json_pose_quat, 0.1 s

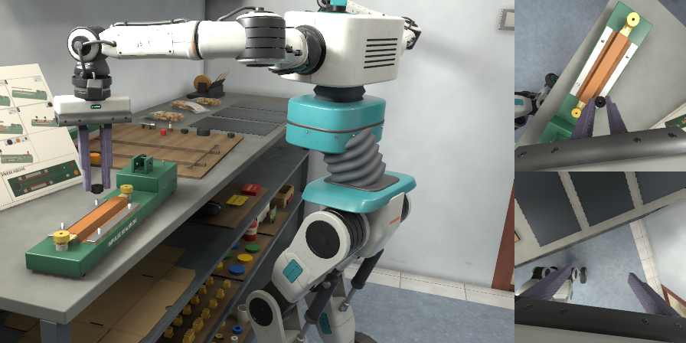R 360 -399 198, 0 0 -100, -13 -99 0, 128. L 159 676 86, 0 -1 -100, 39 92 -1, 24. Base. Camera -666 1231 428, 59 -75 -30, -77 -63 5
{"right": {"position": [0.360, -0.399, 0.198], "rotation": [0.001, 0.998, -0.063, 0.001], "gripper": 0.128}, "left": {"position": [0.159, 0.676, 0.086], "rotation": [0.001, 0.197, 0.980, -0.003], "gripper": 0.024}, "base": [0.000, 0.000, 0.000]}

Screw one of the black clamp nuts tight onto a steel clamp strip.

{"right": {"position": [0.360, -0.400, 0.198]}, "left": {"position": [0.162, 0.676, 0.084], "gripper": 0.000}}
